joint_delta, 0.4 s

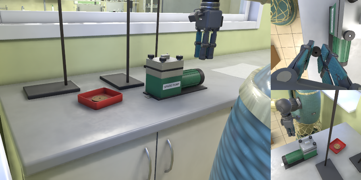R joints 154 64 49 114 -61 -97 -27, 577 -379 180, 1 0 -100, 94 -35 1, 21. Torso joints 447. Camera 33 302 320, 77 -54 -32, -57 -82 2

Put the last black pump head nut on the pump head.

R421451570415499489020479
